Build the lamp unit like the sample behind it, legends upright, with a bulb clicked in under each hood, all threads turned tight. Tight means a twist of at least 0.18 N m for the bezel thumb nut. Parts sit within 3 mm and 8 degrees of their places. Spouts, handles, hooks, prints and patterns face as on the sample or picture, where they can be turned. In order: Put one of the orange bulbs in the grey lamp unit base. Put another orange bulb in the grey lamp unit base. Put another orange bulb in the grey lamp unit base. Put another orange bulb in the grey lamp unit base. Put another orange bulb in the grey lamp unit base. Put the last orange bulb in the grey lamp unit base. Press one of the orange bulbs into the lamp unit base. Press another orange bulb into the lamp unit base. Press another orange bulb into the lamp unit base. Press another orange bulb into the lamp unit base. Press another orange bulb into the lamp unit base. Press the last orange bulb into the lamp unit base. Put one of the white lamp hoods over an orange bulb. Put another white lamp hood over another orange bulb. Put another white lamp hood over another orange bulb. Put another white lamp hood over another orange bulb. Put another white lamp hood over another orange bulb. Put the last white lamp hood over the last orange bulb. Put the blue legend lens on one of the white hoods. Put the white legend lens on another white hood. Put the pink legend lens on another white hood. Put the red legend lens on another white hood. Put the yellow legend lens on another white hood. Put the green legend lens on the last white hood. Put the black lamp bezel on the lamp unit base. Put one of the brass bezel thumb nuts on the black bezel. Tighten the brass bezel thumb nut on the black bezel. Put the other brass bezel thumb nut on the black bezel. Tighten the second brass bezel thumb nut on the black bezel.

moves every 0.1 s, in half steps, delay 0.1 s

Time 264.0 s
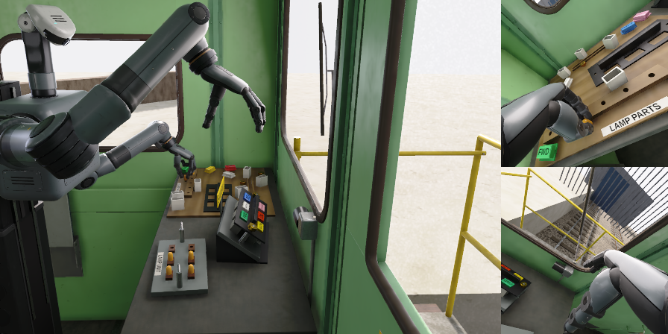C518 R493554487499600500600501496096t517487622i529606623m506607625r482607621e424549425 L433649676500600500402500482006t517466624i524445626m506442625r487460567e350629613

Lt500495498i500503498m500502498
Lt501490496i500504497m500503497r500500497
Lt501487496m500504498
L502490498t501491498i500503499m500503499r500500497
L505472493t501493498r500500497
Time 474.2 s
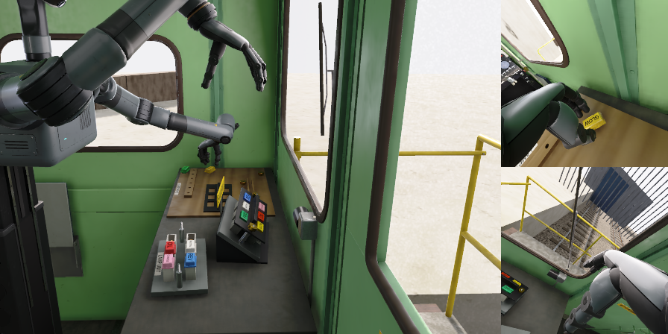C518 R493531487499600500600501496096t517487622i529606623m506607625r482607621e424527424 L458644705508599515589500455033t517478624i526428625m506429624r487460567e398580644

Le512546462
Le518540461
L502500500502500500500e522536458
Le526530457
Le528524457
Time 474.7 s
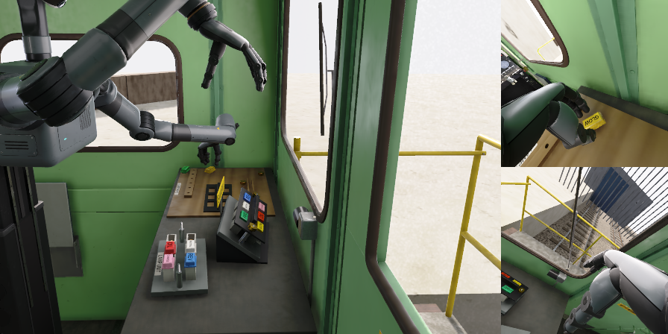C518 R493531487499600500600501496096t517487622i529606623m506607625r482607621e424527424 L458644705508599515589500455033t517478624i526428625m506429624r487460567e402589636

Le530520459
Le532516458
Le534512460
Le525506470
hold
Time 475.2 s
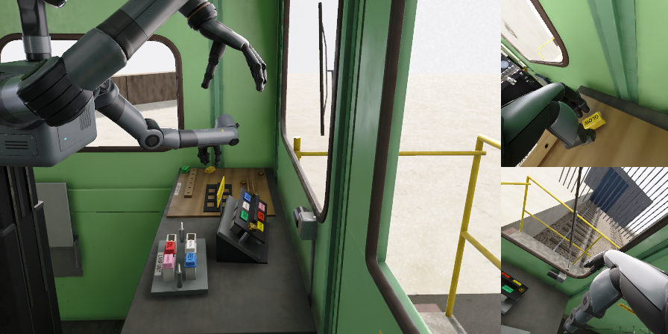C518 R493531487499600500600501496096t517487622i529606623m506607625r482607621e424527424 L458644705508599515589500455033t517478624i526428625m506429624r487460567e411594624

hold
hold
L495504507
L490508512
L488514512
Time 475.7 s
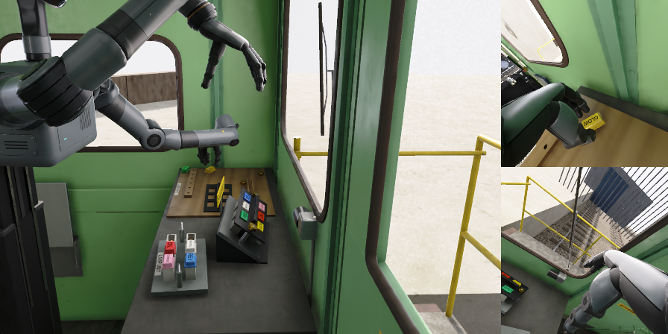C518 R493531487499600500600501496096t517487622i529606623m506607625r482607621e424527424 L457644706508598516589500455033t517478624i526428625m506429624r487460567e411594624

L492520511502500498500
L495524507
L496524503
L500520498
L502514498
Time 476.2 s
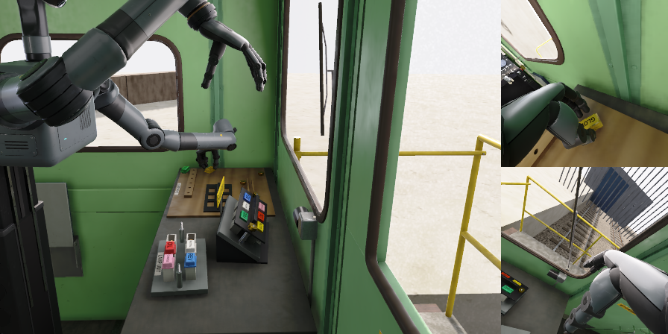C518 R493531487499600500600501496096t517487622i529606623m506607625r482607621e424527424 L456650708509598516589500455033t517478624i526428625m506429624r487460567e411594624

L500506500
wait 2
L500500500
hold
Lt500497500i500503500m500502500
Lt500495500i500505500m500505500
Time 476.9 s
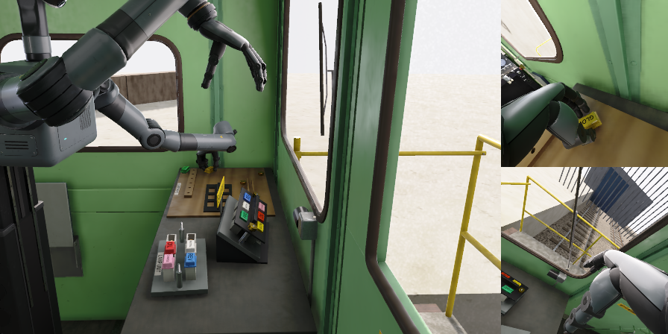C518 R493531487499600500600501496096t517487622i529606623m506607625r482607621e424527424 L456651708509598516589500455032t517478624i526429625m506429624r487460567e411594624

Lt500495500
Lt500495500i500505500m500505500
Lt500496500i500505500m500505500
Lt500496500i500505500m500505500
Lt500501500i499505500m500499500
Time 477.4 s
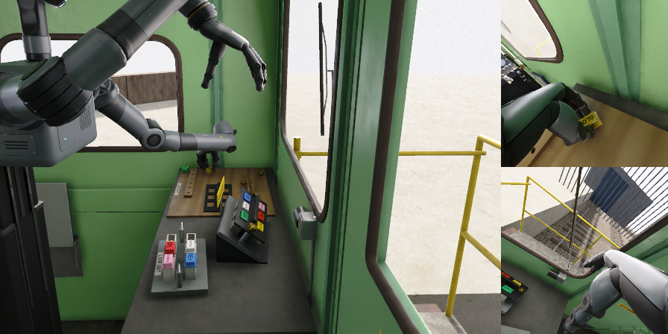C518 R493531487499600500600501496096t517487622i529606623m506607625r482607621e424527424 L456651708509598516589500455020t517472624i525435625m506435625r487460567e411594624

Lt500494498i500502499m500502499r500500499
Lt501488497i500504498m500504498r500500497
Lt502482495i500506497m500507497
L500498498t502485496r500500497
L500486490i499508498m500507498r500500497
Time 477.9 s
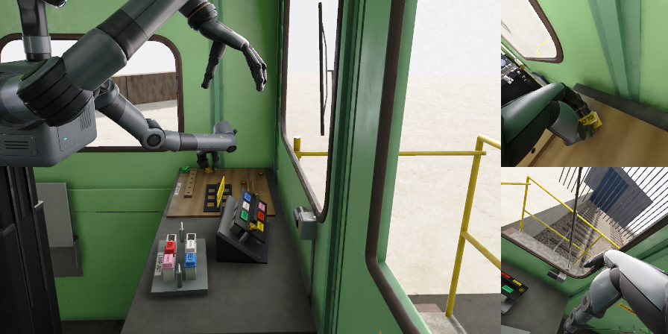C518 R493531487499600500600501496096t517487622i529606623m506607625r482607621e424527424 L456651707509598516589500455017t517470623i525436624m506436624r487460564e411594624

L498474476500502500500r500500497
L498472448500512500500r500500497
L495476422500526500500
L494484410500546500500m500507497r500500497
L492488410500564500500
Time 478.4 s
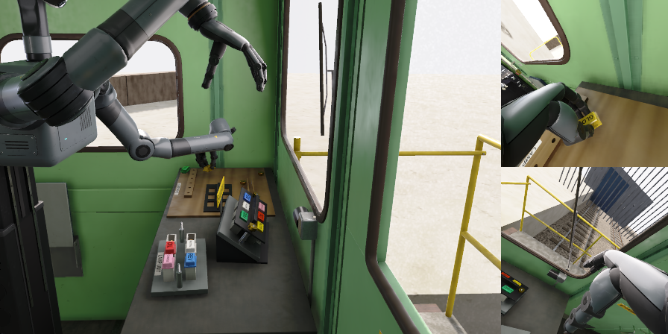C518 R493531487499600500600501496096t517487622i529606623m506607625r482607621e424527424 L455645692512598515579500439017t517470623i525436625m506436625r487460560e398606615

L492490410498578500500
L495490416498584500500r500499498e379526469
L495492418500588500500e379510481
L495492416500588500500e381498489
L495490418498588500500r500498499
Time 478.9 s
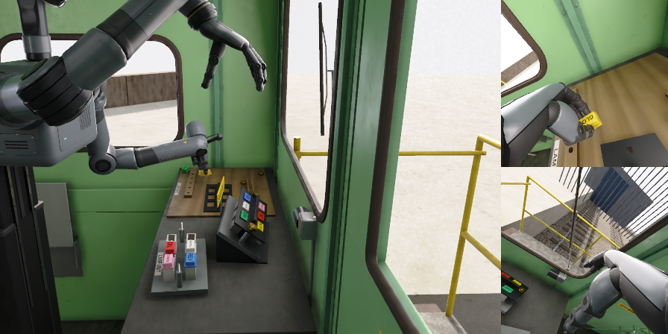C518 R493531487499600500600501496096t517487622i529606623m506607625r482607621e424527424 L454642669518598503514501401017t517470623i525436625m506436624r487459557e366612607

L497490417498588498500
L499492417498588498500e403468516
L499492417498588500500e412458532
L497492417498588500500
L497490417498590498500
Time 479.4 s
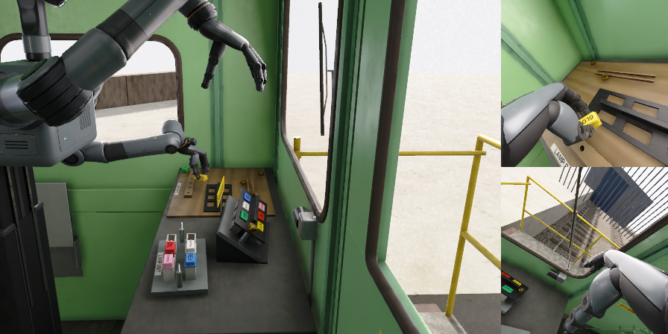C518 R493531487499600500600501496096t517487622i529606623m506607625r482607621e424527424 L452640646514599490439500421017t517470623i525436625m506436624r486457556e343603613

L499490417498590498500
L499492417498588498500
L499492417498588500500
L498492415498588500500
L500490415498588500500
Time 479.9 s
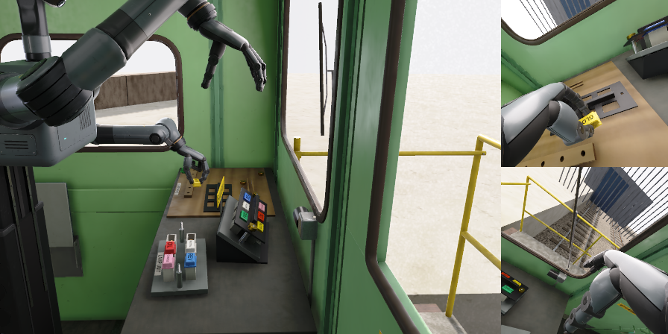C518 R493531487499600500600501496096t517487622i529606623m506607625r482607621e424527424 L451637623502599483400500491017t517470623i525436625m506436624r486457556e337587632

L501492417498588500500
L500490415498588500500
L500490415498588500500
L500488415498588500500
L501488417498588500500
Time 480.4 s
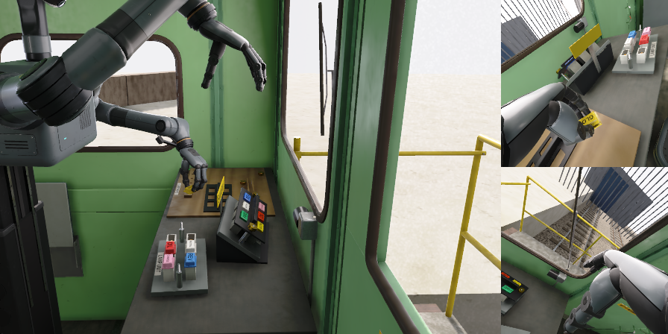C518 R493531487500600500600500496096t517487622i529606623m506607625r482607621e424527424 L450635602489599486419499559017t517470623i525436625m506436624r486457556e350575647

L501488417498588500500
L501488417498588500500
L500488415498588500500
L500488415498588500500
L498488415498588500500
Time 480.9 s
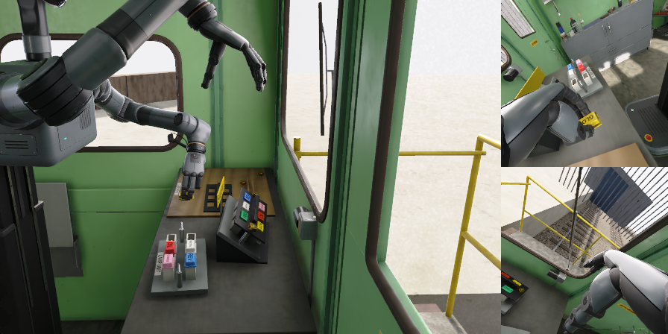C518 R493531487500600500600500496096t517487622i529606623m506607625r482607621e424527424 L449632577482598499496500600017t517470623i525436625m506436624r486457556e385578649

L498488413500586500500
L498490413500586500500
L496490414500586500500
L496490414498586500500
L494492412498586498500e609490409
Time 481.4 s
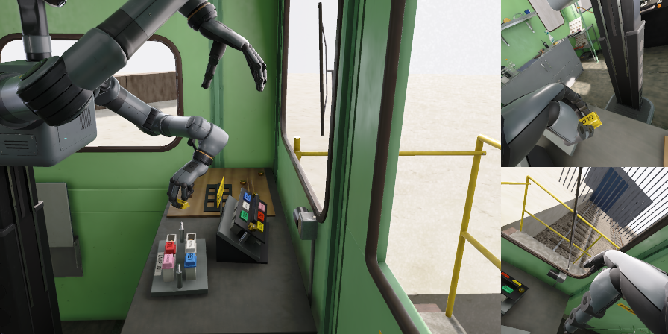C518 R493531487499600500600501496096t517487622i529606623m506607625r482607621e424527424 L448630555487598512570500572017t517470623i525436625m506436624r486457556e416585630

L494496414500580498500e611462411
L495498416500572500500e605446408
L494504414500560500500e586446403
L497512417500544500500e557468404
L498522438500524498500
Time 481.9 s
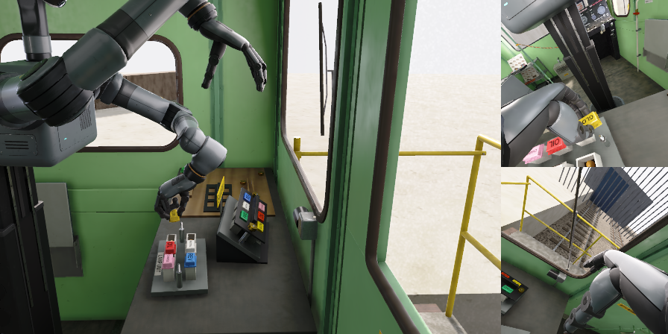C518 R493531487499600500600501496096t517487622i529606623m506607625r482607621e424527424 L447631532496598518598500518017t517470623i525436625m506436624r486457556e440575604

L496528460498510498500
L497524484
L500516498
L500510502
L500508500
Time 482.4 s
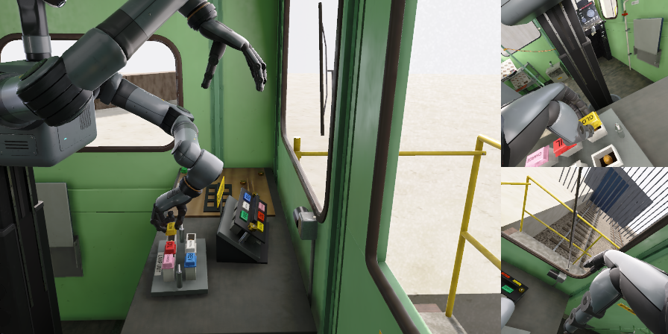C518 R493531487499600500600501496096t517487622i529606623m506607625r482607621e424527424 L447636527498598517599500513017t517470623i525436625m506436624r486457556e441577598

hold
hold
hold
hold
hold
L500502500498500502500
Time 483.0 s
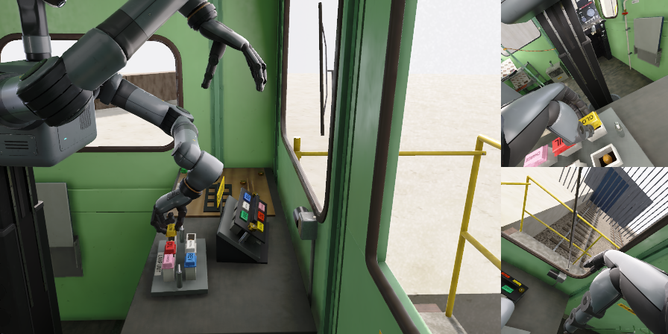C518 R493531487499600500600501496096t517487622i529606623m506607625r482607621e424527424 L447637526498598517599500513017t517470623i525436625m506436624r486457556e441577598

L500504502495500507500
L500506502495502507500
L501506504495502505500
L498508502
L500508502498500502500
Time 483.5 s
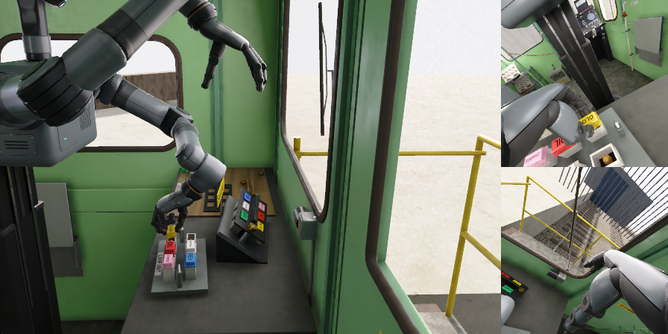C518 R493531487499600500600501496096t517487622i529606623m506607625r482607621e424527424 L447638527494599514599504512017t517470623i525436625m506436624r486457556e440578598

L500510500
L500510498
L498510498
L500508500
L500508500
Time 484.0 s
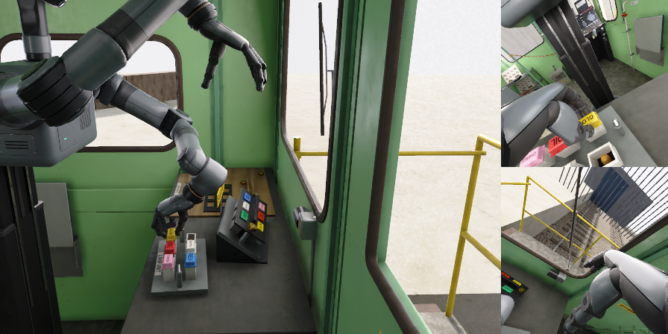C518 R493531487499600500600501496096t517487622i529606623m506607625r482607621e424527424 L447641527493599513599506512017t517470623i525436625m506436624r486457556e439579598

L500508500
L500506500
L500500500
hold
hold
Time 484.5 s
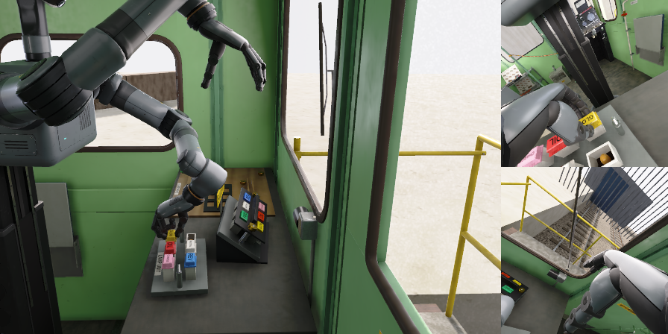C518 R493531487499600500600501496096t517487622i529606623m506607625r482607621e424527424 L447642527493599513599506512017t517470623i525436625m506436624r486457556e439579597

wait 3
Lt501487497
Lt501494499i500503499m500503499
Lt500501500i500499500m500499500
hold
Lt500502500i500498500m500498500
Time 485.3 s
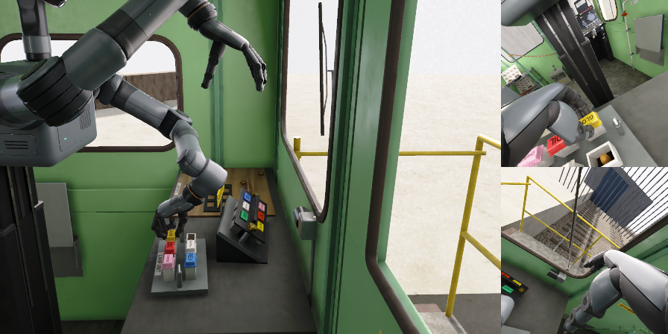C518 R493531487499600500600501496096t517487622i529606623m506607625r482607621e424527424 L447642527493599513599506512020t517472624i525435625m506435624r486457556e439579597

Lt500502500i500498500m500497500
Lt500504500i500496500m500496500
Lt500506500i501494500m500495500r500502504
Lr500503506
Lt500503500i500497500r500502507
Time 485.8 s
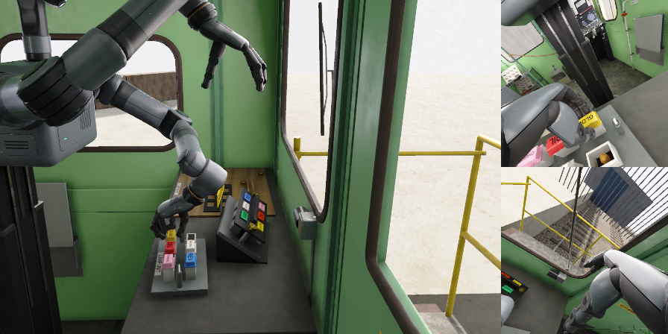C518 R493531487499600500600501496096t517487622i529606623m506607625r482607621e424527424 L447642527493599513599506512031t517477624i526429625m506430624r487459559e439579597

Lm500499500r500501506
L498486502r500500505
L499466506
L500454526500494500500
L500456553500484500500
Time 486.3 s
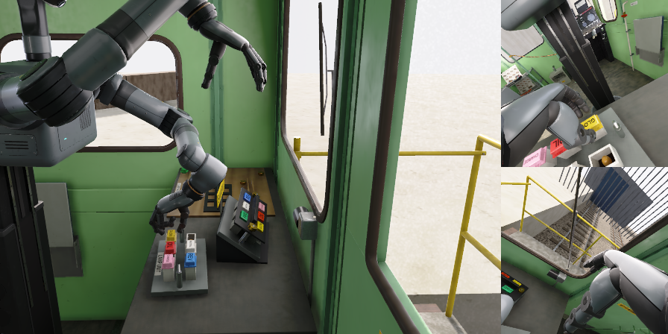C518 R493531486499600500600501496096t517487622i529606623m506607625r482607621e424527424 L447636529493599513599505514033t517478624i526428625m506429624r487460566e440577601

L499470571498474500500
L500486577496468501500
L501498579496464501500
L500502577498464500500
L500504575498464500500
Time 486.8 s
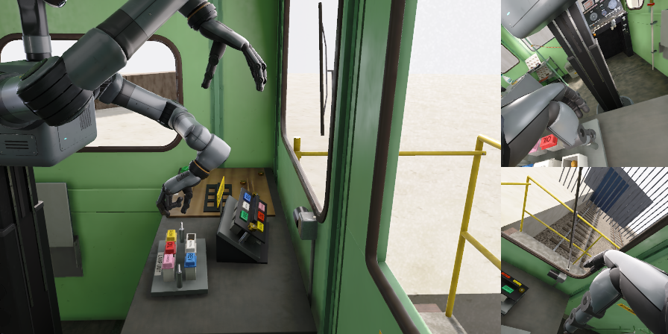C518 R493531487499600500600501496096t517487622i529606623m506607625r482607621e424527424 L447632547491599508592506539033t517478624i526428625m506429624r487460566e432575621

L500504577498464500500
L498504577498464500500
L498504577496464501500e440464566
L498506577496464499500
L500506577498464498500
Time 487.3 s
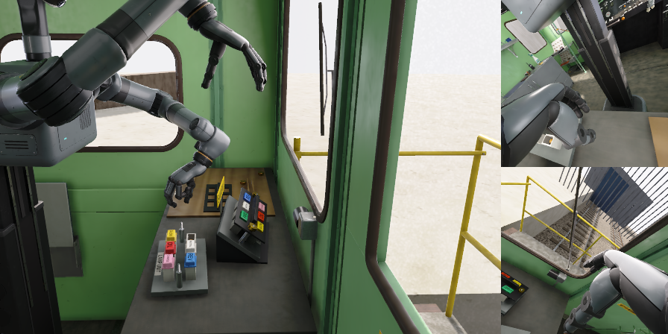C518 R493531487499600500600501496096t517487622i529606623m506607625r482607621e424527424 L447633567489599502574507567033t517478624i526428625m506429624r487460566e417569641

L500504577498464498500
L500504577498464498500
L498506577498464498500
L498506575498464498500
L498504573498466498500
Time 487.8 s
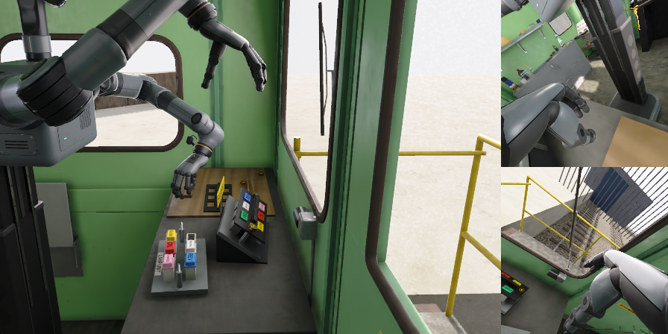C518 R493531487499600500600501496096t517487622i529606623m506607625r482607621e424527424 L447634588491600496548508587033t517478624i526428625m506429624r487460566e400557653

L499504571500468498500
L500504563500476498500
L500502551500486500500
L499502533500492500500
hold
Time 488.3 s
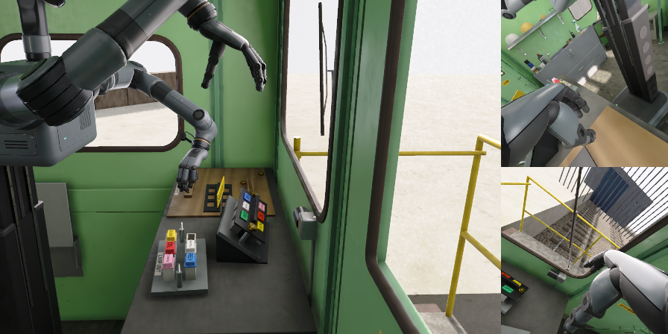C518 R493531487499600500600501496096t517487622i529606623m506607625r482607621e424527424 L447635605494600493527508596033t517478624i526428625m506429624r487460566e390545658

hold
hold
hold
hold
hold
Le488526500
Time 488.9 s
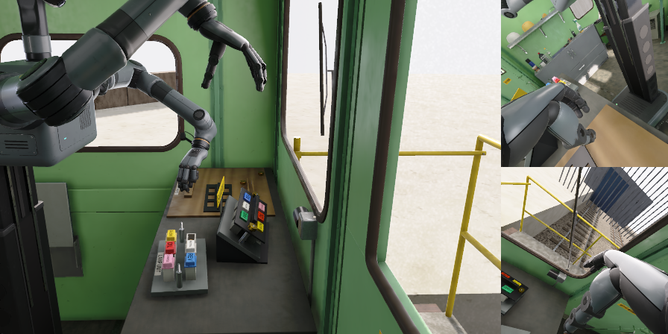C518 R493531487499600500600501496096t517487622i529606623m506607625r482607621e424527424 L447635605494600494527508596033t517478624i526428625m506429624r487460566e390545658

Le474550500
Le467556499
Le469560495
Le468570489
Le469576483
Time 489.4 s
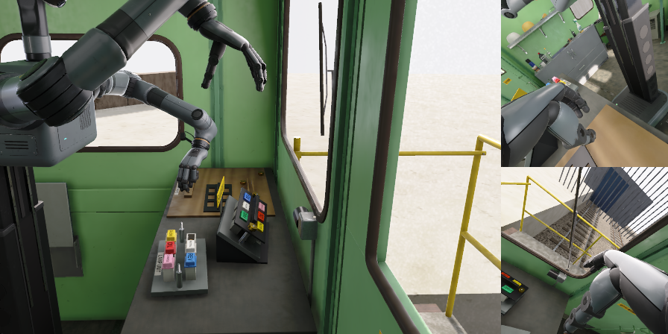C518 R493531487499600500600501496096t517487622i529606623m506607625r482607621e424527424 L447635605494600493527508596033t517478624i526428625m506429624r487460566e383556657

Le470580476
Le473582470
L502500498500502500500e478584461
Le482584452
Le485582446
